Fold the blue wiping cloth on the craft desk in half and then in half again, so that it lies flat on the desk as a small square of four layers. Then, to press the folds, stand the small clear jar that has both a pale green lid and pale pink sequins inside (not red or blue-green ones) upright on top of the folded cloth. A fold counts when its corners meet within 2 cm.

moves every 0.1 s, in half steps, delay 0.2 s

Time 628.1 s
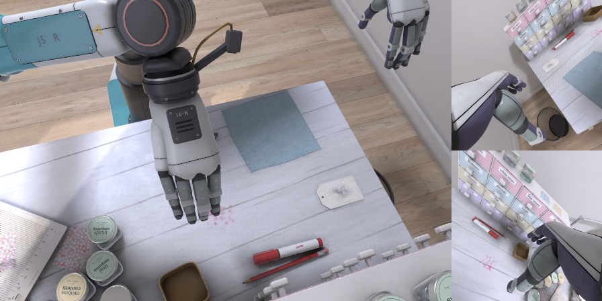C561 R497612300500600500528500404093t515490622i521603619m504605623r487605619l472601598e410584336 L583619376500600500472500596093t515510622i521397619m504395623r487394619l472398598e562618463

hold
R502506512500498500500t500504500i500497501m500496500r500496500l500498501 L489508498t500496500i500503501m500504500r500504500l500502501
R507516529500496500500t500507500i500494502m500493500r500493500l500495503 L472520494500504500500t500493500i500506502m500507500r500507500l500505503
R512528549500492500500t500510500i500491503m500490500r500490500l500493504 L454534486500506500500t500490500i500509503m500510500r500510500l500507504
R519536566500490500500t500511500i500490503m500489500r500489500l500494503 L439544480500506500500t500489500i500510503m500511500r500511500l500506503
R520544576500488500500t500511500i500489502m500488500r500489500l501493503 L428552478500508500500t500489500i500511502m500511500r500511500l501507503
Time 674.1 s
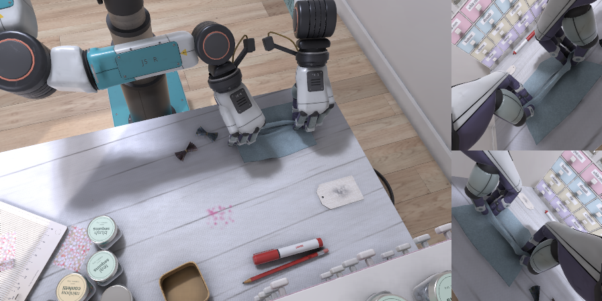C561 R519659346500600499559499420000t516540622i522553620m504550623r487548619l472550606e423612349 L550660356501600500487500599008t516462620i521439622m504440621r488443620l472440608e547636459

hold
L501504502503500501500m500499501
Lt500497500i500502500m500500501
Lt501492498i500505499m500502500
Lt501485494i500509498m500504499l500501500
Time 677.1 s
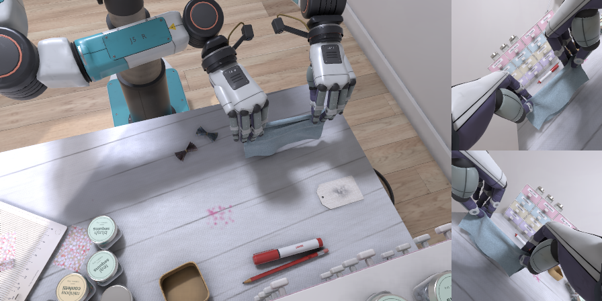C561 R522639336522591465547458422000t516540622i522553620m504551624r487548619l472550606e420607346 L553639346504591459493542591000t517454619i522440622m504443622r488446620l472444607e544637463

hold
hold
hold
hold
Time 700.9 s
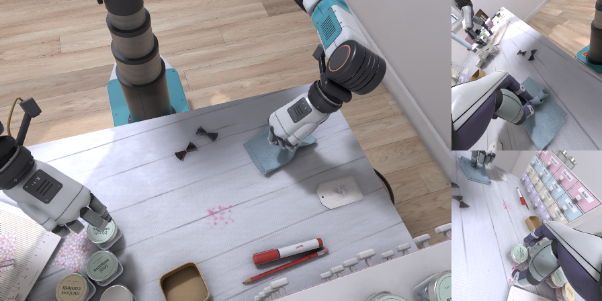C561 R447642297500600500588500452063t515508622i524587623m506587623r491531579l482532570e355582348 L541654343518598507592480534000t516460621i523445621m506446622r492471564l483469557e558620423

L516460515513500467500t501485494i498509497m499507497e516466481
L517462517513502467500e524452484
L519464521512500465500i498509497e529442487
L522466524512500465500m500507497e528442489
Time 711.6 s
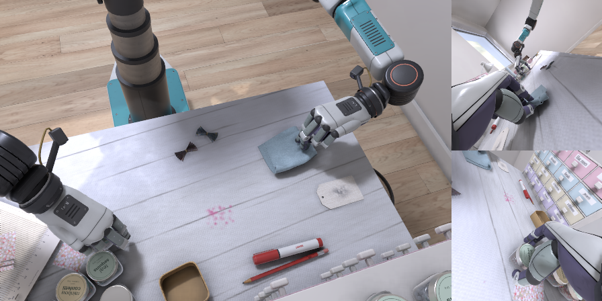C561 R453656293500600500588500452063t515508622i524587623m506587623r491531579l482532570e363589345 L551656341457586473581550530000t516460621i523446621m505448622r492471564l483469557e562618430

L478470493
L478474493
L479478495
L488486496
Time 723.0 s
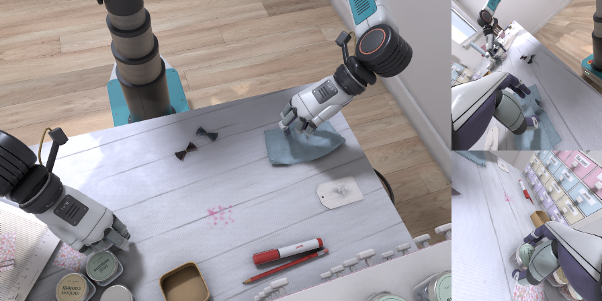C561 R452656293500600500588500452063t515508622i524587623m506587623r491531579l482532570e363589345 L548653351498600499593503538048t515484622i523421623m506421623r491468578l482468570e571606437

hold
L500500500
L500502500
L500516504
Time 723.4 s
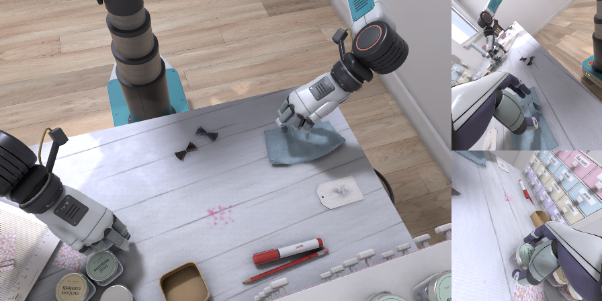C561 R452656293500600500588500452063t515508622i524587623m506587623r491531579l482532570e363589345 L547653352497600499592503538048t515484622i523421623m506421623r491468578l482468570e571605439

L500530506
L500530504
L499526503
L498518501
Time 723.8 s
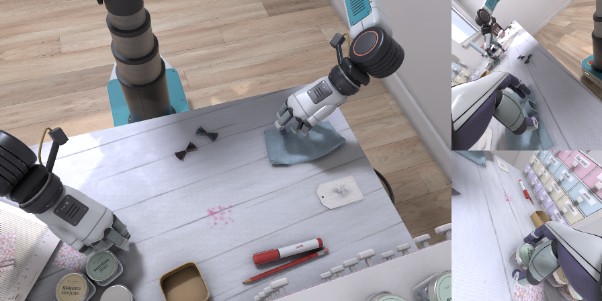C561 R453656293500600500588500452063t515508622i524587623m506587623r491531579l482532570e363589345 L547658353497600499592503538048t515484622i523421623m506421623r491468578l482468570e571606439

L499514503
L500510500
L498508501t500501501
L498506501t500502501
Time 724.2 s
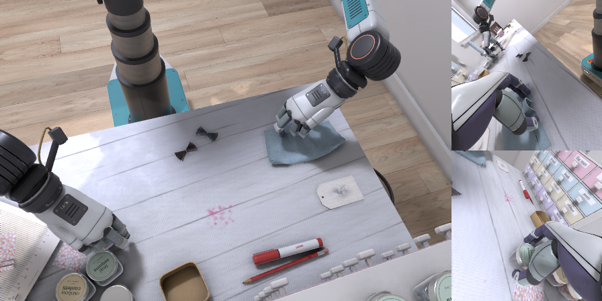C561 R452656293500600500588500452063t515508622i524587623m506587623r491531579l482532570e363589345 L547659353498600499592503538047t515483621i523421623m506421623r491468578l482468570e570607439

hold
L501504502
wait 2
Lt500504501i500498500m500498500
L498506501t500505501i500497500m500497500
L496506500m500498500
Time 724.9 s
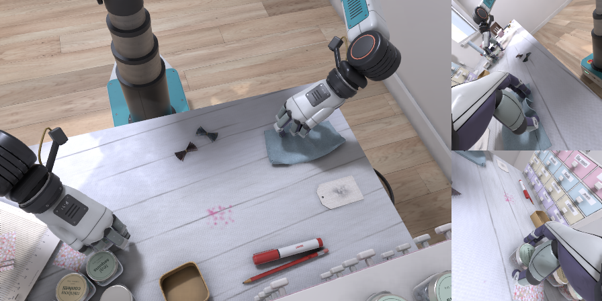C561 R452656293500600500588500452063t515508622i524587623m506587623r491531579l482532570e363589345 L547659353497600499592503538048t515484622i523421623m506421623r491468578l482468570e570607439

L496506500t500508500i500496500m500496500
L495506498t500505500i500499500m500499500
L495506498t500508500i500496500m500496500
L496504500t500505500i500498500m500498500
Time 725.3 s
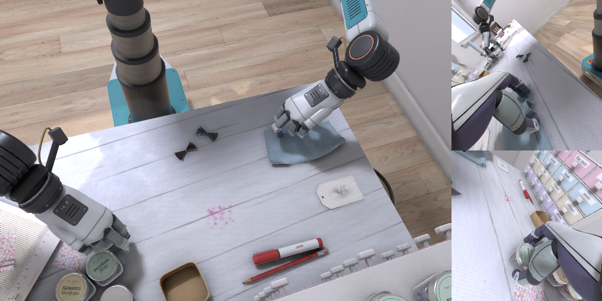C561 R452656293500600500588500452063t515508622i524587623m506587623r491531579l482532570e363589345 L546659352497600499592503538057t515489622i523417623m506417623r491468578l482468570e570608439

L496504500t500508500i500495500m500495500
L496504500t500505500i500498500m500498500
L496504500t500508500i500495500m500495500
L496504500t501506500i500497500m500497500
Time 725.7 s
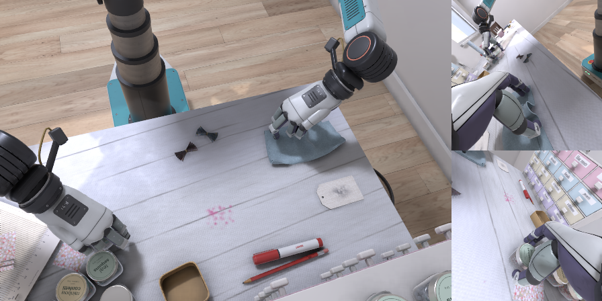C561 R452656293500600500588500452063t515508622i524587623m506587623r491531579l482532570e363589345 L545659352497600499592503538066t515494622i524413623m506413623r491468578l482468570e570608438

L495504498t501509500i500495499m500494500
L495504498t501506500i500498500m500497500
L496504500t501509500i500495499m500494500
L496504500t501505500i500498500m500498500
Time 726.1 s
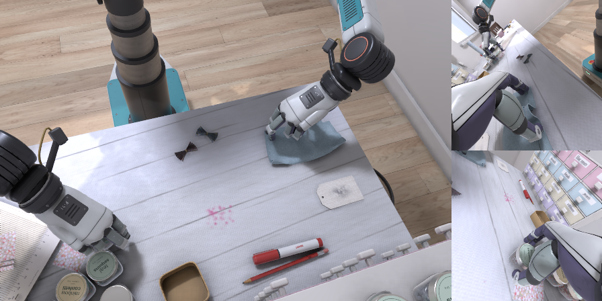C561 R452656293500600500588500452063t515508622i524587623m506587623r491531579l482532570e363589345 L543659351497600499592503538076t515500622i524409622m506409623r491468578l482468570e570608438

L494506500t501507500i500496499m500495500
L494506500t501507499i500494498m500494500
hold
L500504500t501504500i500497499
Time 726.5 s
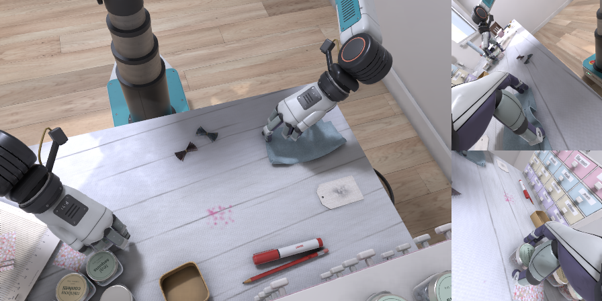C561 R452656293500600500588500452063t515508622i524587623m506587623r491531579l482532570e363589345 L542659351497600499592503538089t515508621i524404621m506403623r491468578l482468570e569609437

Lt501501500
Lt500499501
L500498500500500500500t500497501i500499500m500502500
L501490502t500492501i500502501m500506500
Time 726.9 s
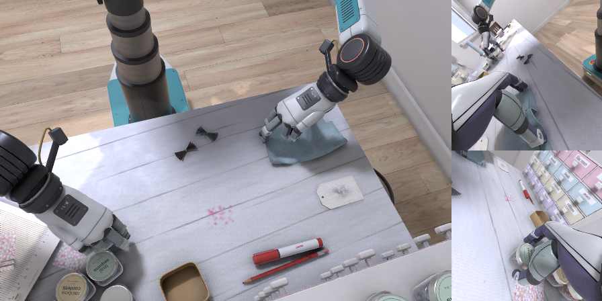C561 R452656293500600500588500452063t515508622i524587623m506587623r491531579l482532570e363589345 L542659351497600499592503538093t516511621i524401620m507400623r491468578l482468570e569609437

L503482503499500503500t500489500i500506501m500509500
L508482503498500501500t499488500i500509502m500511500
L511488506497500497500t499489500i500509502m500511500
L514494508497500497500t500489500i500508501m500505500
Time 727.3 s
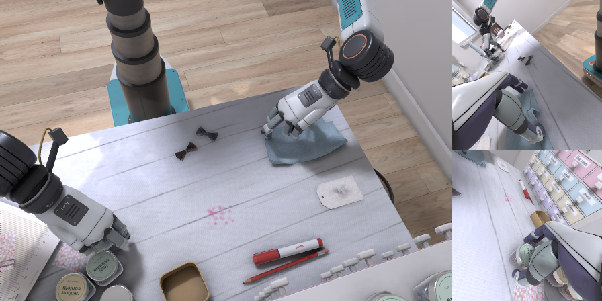C561 R452656293500600500588500452063t515508622i524587623m506587623r491531579l482532570e363589345 L543657351497600499592503538082t516503622i524404621m506406623r491468578l482468570e570608438

L515498507497500497500t500490500i500509501m500505500
L515500505496500495500t500492500i500506500m500504500
L513500506t500501500i500501500m500502500
L511504506499498496500t500498500i500503500m500504500r501501498l501500499
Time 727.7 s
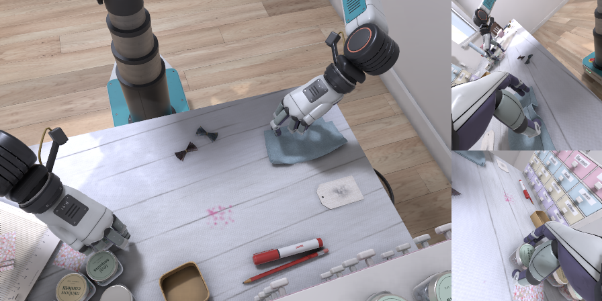C561 R452656293500600500588500452063t515508622i524587623m506587623r491531579l482532570e363589345 L546656352500600497592502538060t515490622i524415623m506415623r491468578l482468570e571606440

L510510505t500503500i500502500m500501500r501500500l500500501
L505514502499500498500t500498500i500502500
L501514502t500496500i500503500m500503500r500500499l500500501
L498510501t501488499i500506500m500506499r500501496l501500497
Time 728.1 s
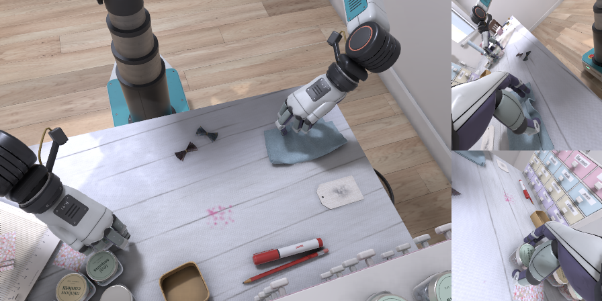C561 R452656293500600500588500452063t515508622i524587623m506587623r491531579l482532570e363589345 L548658353502600496592500539056t515489622i524418623m506418623r492469578l482468570e571606442

Lt500499500i500499500m500499500r499500500l500500501
Li500498500
Li500496500l500499502
Lt499504500i500497500m500497501
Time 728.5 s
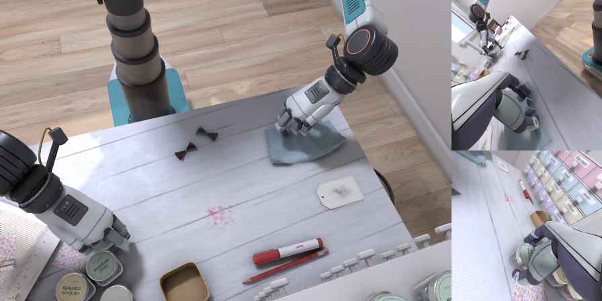C561 R452656293500600500588500452063t515508622i524587623m506587623r491531579l482532570e363589345 L548659353502600495592500539047t515483622i524421623m506421622r491469577l482468569e571606442

Lt500503500
L501504502i500499500
L501506502i500501500m500498500
L500508500i500499500m500499500
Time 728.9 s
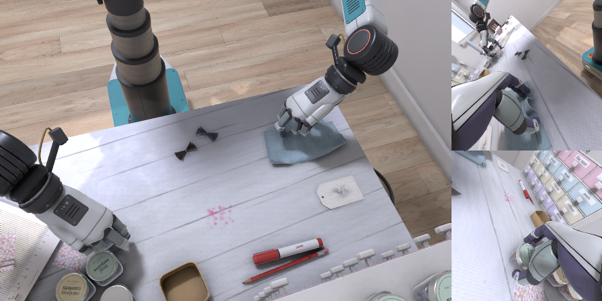C561 R452656293500600500588500452063t515508622i524587623m506587623r491531579l482532570e363589345 L548659353502600495592500539055t515488622i524417623m506418623r491468578l482467570e571606442

Lt500496500i500502500m500503500r500501498l501500500
Lt501491499i500504500m500505499r501501496l501501497
L501508502t501488499i500505500m500506499l502501496
Lt501491499r500501496
Lt500497500m500502500r500501496l502500496
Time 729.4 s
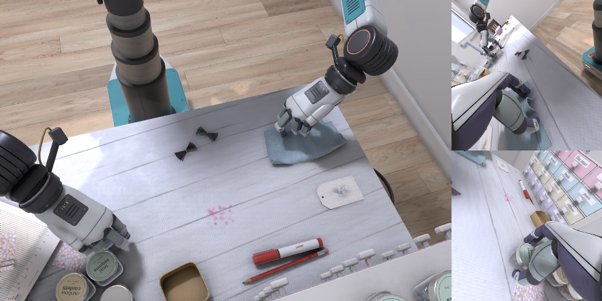C561 R452656293500600500588500452063t515508622i524587623m506587623r491531579l482532570e363589345 L548659353502600495592500539049t515484621i524419623m506420622r491469577l482468569e571606442

L501510502t500502501i500502500r500501496l501501496
Lt500504501r500501496
Lm500500501r500501496l500500499
Lt499503501i500503500m500501501r500500498l500499501
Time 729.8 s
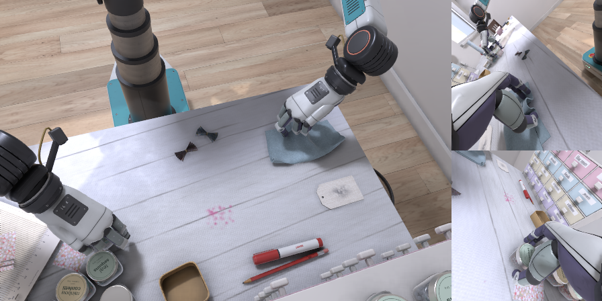C561 R452656293500600500588500452063t515508622i524587623m506587623r491531579l482532570e363589345 L548659353502600495592500539042t516478621i524420623m506424622r492470572l483469563e571607442

Lr500499501l500499503
Lr500499502l500499504
Lr500499502l500500504
L503510501t499505501i500499500m500497501r500500502l500500504
L501508502r499499503l500500504
L498508501t499509501i500495500m500492501r499499503
Lt500505500i500499500m500495500r499499503
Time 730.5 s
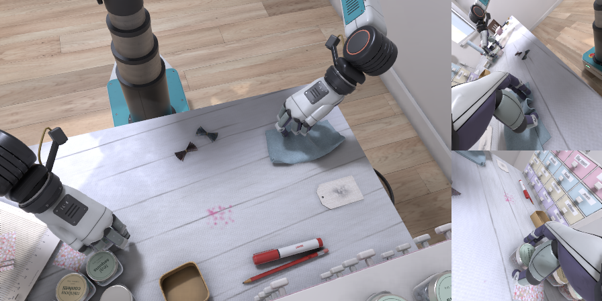C561 R452656293500600500588500452063t515508622i524587623m506587623r491531579l482532570e363589345 L548659353502600495592500539041t515479622i524421623m506424622r492469575l482469567e571607442

L497508499t500509500i500496500m500491500l500499502
L496508500i500499500m500494500l500499502
Lt500510501i500495500m500491501
L496510501i500495500m500493501
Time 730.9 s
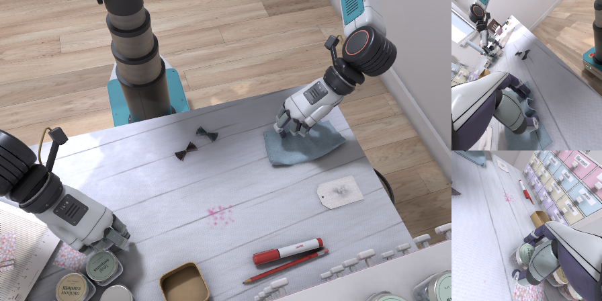C561 R452656293500600500588500452063t515508622i524587623m506587623r491531579l482532570e363589345 L547659352502600495592500539053t515486621i524418623m506418622r491468578l482468570e571607441

L496510501t500511500i500491499m500490500
L496510501
R500500500 L496510501t501512499i500491499m500489500
L496508500
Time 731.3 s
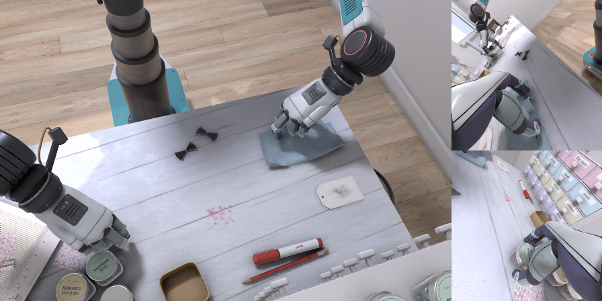C561 R452656293500600500588500452063t515508622i524587623m506587623r491531579l482532570e363589345 L547659352503600495592500539066t514493622i524412623m506412623r491468579l482468570e570607441

Lt502511499i500493498m500490500
L496508501i500497499m500491500
L496508500t501509499i500497499m500488499
L496508500t501511499i500496499m500486499
